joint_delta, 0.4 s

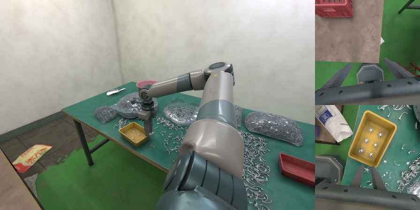R joints 21 103 -40 104 98 -69 9, 385 -661 76, -1 0 -100, -5 -100 0, 29. L joints 107 9 -89 80 106 -96 72, 616 -32 281, 0 0 -100, 0 -100 0, 128. Torso joints 606. Camera 89 -87 609, 34 -81 -47, -92 -39 0

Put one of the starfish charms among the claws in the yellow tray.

R522285644401343312643494 L500501501503500500502500
